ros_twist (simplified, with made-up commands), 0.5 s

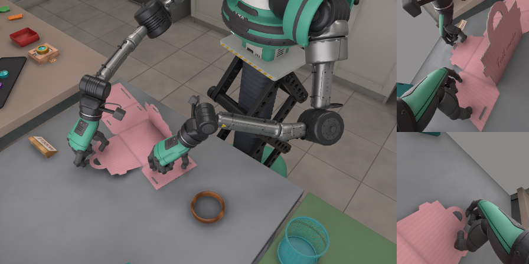R 647 0 15, -14 -3 -99, 95 27 -15, 23, tips 16 21 107, 16 74 108, 6 44 75, -10 40 66, -21 39 59. L 491 160 14, 0 1 -100, -87 49 1, 45, tips 12 -6 123, 15 -89 122, 6 -43 74, -10 -40 67, -21 -39 59. Base. Camera 754 658 762, -40 -55 -73, -80 60 0

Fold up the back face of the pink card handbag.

right_twist: {linear: {x: -0.044, y: 0.002, z: 0.087}, angular: {x: -0.01, y: 0.03, z: 0.03}}
right_gripper: {position: 0.022}
right_thumb: {thumb_x: 0.000, thumb_y: 0.000, thumb_z: 0.000}
right_index: {index_x: 0.000, index_y: 0.000, index_z: 0.000}
right_middle: {middle_x: 0.000, middle_y: 0.000, middle_z: 0.000}
right_ring: {ring_x: 0.000, ring_y: 0.000, ring_z: 0.000}
right_little: {little_x: 0.000, little_y: 0.000, little_z: 0.000}
left_twist: {linear: {x: 0.000, y: 0.000, z: 0.000}, angular: {x: 0.00, y: 0.00, z: 0.00}}
left_gripper: {position: 0.044}
left_thumb: {thumb_x: 0.002, thumb_y: -0.001, thumb_z: 0.001}
left_index: {index_x: 0.000, index_y: 0.002, index_z: 0.002}
left_middle: {middle_x: 0.000, middle_y: 0.000, middle_z: 0.000}
left_ring: {ring_x: 0.000, ring_y: 0.000, ring_z: 0.000}
left_little: {little_x: 0.000, little_y: 0.000, little_z: 0.000}
cmd_vel: {linear: {x: 0.000, y: 0.000}, angular: {z: 0.000}}
